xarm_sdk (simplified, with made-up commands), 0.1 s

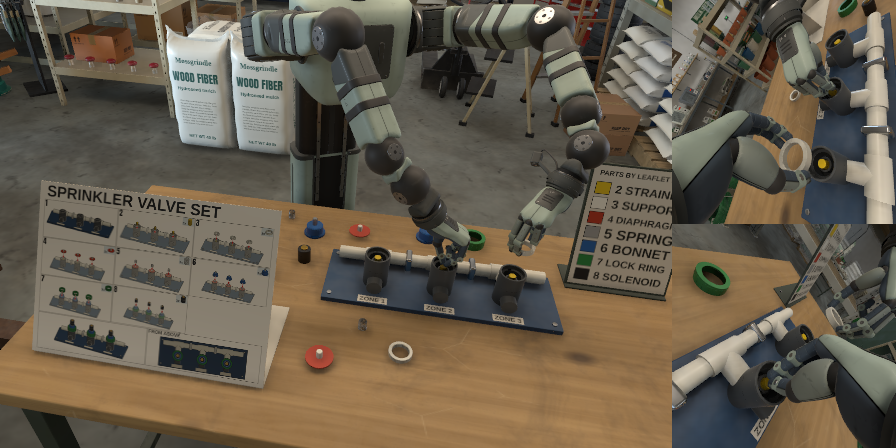R 552 33 93, 0 0 -100, 37 93 -1, 0, tips 13 35 104, 20 41 105, 5 41 105, -8 34 53. L 616 155 155, 0 -1 -100, -35 94 -1, 40, tips 12 -13 105, 20 -65 105, 5 -65 105, -9 -34 52. Base. Camera 1171 -449 707, -76 30 -58, 33 94 4
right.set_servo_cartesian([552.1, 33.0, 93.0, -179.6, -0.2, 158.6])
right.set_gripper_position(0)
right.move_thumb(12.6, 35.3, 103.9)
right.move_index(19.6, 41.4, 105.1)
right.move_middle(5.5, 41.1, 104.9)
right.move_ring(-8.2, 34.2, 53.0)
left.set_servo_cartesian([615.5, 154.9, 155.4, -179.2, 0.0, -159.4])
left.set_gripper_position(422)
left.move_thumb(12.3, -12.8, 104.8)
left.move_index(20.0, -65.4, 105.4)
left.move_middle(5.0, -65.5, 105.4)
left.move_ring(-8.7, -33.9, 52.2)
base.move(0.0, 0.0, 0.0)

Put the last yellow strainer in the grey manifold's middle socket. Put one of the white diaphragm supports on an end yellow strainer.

right.set_servo_cartesian([552.7, 33.8, 117.4, -179.7, -0.2, 158.6])
right.move_thumb(12.5, 37.8, 102.8)
right.move_index(18.7, 39.3, 104.1)
right.move_middle(5.4, 39.1, 103.7)
right.move_ring(-8.2, 34.2, 51.1)
left.set_servo_cartesian([615.6, 154.7, 155.4, -179.2, 0.0, -159.4])
left.set_gripper_position(264)
left.move_thumb(12.4, -16.0, 104.6)
left.move_index(19.9, -64.1, 105.3)
left.move_middle(5.0, -64.1, 105.2)
left.move_ring(-8.7, -33.9, 52.3)
base.move(0.0, -0.1, 0.0)
